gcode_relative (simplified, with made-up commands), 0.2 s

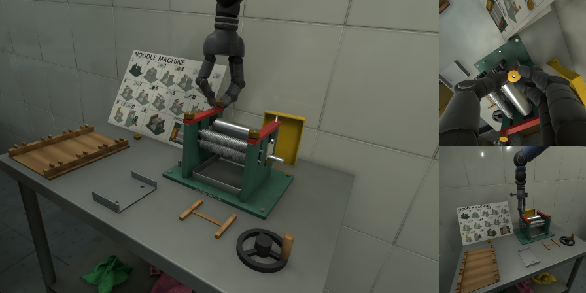R 797 -478 1000, -1 0 -100, 44 -90 -1, 13, tips 0 -20 176, 15 18 178, -15 13 177. Camera 60 -482 1193, 91 -1 -42, 3 -100 8

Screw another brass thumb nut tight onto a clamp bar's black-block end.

G91 G1 X0.0 Y0.0 Z0.0 A0.0 B0.1 C-6.2 S0.3
M100 (middle) 0.0 0.8 1.0
